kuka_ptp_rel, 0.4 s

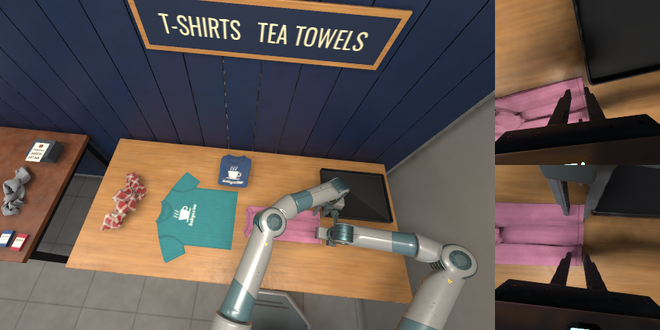R joints 103 38 -107 124 -95 76 -90, 528 -159 844, 14 0 -99, -8 -100 -2, 31. L joints 97 -11 -105 53 -67 85 56, 638 -150 852, -15 0 -99, -7 -100 1, 32. Torso joints 594. Base. Camera 277 214 1970, 47 2 -88, 11 -99 4

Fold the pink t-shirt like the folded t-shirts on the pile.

R: PTP_REL {A1 -0.22, A2 -0.36, A3 -0.09, A4 -0.07, A5 -0.34, A6 0.20, A7 -1.58}
L: PTP_REL {A1 -0.23, A2 0.35, A3 -0.12, A4 1.26, A5 -0.03, A6 -0.95, A7 2.68}
L: GRIP(32.8)
